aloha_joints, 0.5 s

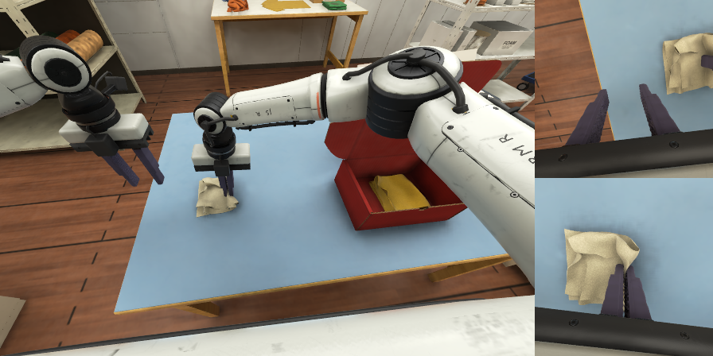R joints 94 -4 -111 68 -77 69 -111, 479 74 15, 0 6 -100, 0 -100 -6, 3. L joints 88 52 -83 101 90 -95 50, 466 257 112, 0 0 -100, 0 -100 0, 50. Torso joints 325. Base. Head -6 52. Camera 145 -7 487, 62 -6 -78, -10 -100 0
[1.533, 0.902, -1.453, 1.769, 1.566, -1.663, 0.865, 0.39, 1.634, -0.070, -1.935, 1.179, -1.343, 1.206, -1.942, 0.03, 0.325, 0.000, 0.000, 0.000, -0.099, 0.902]

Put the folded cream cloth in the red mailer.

[1.533, 0.902, -1.453, 1.769, 1.566, -1.663, 0.865, 0.39, 1.631, -0.076, -1.934, 1.173, -1.342, 1.206, -1.943, 0.01, 0.325, 0.000, 0.000, 0.000, -0.098, 0.902]
